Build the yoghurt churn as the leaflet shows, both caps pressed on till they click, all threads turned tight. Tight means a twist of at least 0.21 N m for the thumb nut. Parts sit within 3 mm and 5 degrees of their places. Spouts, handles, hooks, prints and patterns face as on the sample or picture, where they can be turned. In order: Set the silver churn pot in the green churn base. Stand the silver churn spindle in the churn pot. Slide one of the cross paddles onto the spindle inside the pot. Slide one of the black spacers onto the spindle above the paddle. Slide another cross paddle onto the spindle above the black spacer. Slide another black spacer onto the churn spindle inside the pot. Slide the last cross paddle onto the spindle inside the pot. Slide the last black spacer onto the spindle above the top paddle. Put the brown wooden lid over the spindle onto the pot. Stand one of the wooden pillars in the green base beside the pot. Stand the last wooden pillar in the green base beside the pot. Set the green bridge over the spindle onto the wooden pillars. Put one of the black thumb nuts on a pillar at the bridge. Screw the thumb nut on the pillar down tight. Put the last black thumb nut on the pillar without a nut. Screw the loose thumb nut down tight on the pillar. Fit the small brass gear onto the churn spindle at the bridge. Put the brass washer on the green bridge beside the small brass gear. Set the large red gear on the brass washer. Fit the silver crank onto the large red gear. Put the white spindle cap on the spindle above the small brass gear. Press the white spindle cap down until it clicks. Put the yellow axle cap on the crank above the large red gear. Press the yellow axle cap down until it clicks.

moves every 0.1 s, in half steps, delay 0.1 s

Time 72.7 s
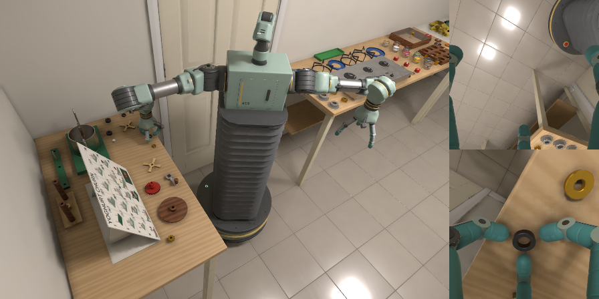C548 R419780521500600500417500444038t500473632i523513632m476513632e419676469 L661709475500600500400500496142t500582647i571459647m429459647e695682527

hold
Rt500504500i496498500m504498500
hold
Rt500504500i496498500m504498500
Rt500503500i496498500m504498500
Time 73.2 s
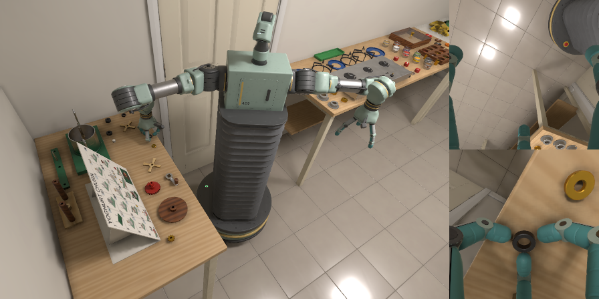C548 R419780522500600500417500444032t500476632i521512632m479512632e419676469 L661709475500600500400500496142t500582647i571459647m429459647e695682527

Rt500503500i496498500m504498500
Rt500503500i496498500m504498500
Rt500503500i496497500m504498500
Rt500504500i498499500m502499500
Rt500500499i498499498m502499498
